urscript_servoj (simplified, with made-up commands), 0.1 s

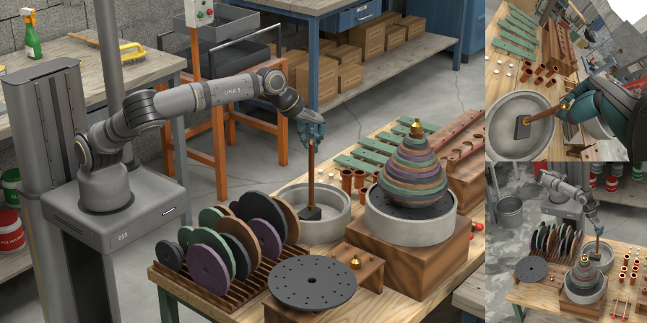R joints 10 52 83 83 -65 54 23, 455 374 238, 0 0 -100, 62 78 0, 3, tips 13 28 104, 13 50 106, 5 37 53. Torso joints 579. Base. Camera 1501 -949 1089, -62 63 -47, 73 68 -4
servoj([0.1715, 0.9000, 1.4513, 1.4492, -1.1358, 0.9492, 0.4076])
rq_move(245)
set_thumb([0.013, 0.028, 0.104])
set_index([0.013, 0.050, 0.106])
set_middle([0.005, 0.037, 0.053])
set_torso([0.579])
set_base([0.000, 0.000, 0.0000])

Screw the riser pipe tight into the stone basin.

servoj([0.1727, 0.8998, 1.4522, 1.4500, -1.1349, 0.9503, 0.4068])
rq_move(246)
set_thumb([0.013, 0.025, 0.104])
set_index([0.014, 0.052, 0.105])
set_middle([0.005, 0.038, 0.054])
set_base([0.000, 0.000, 0.0001])
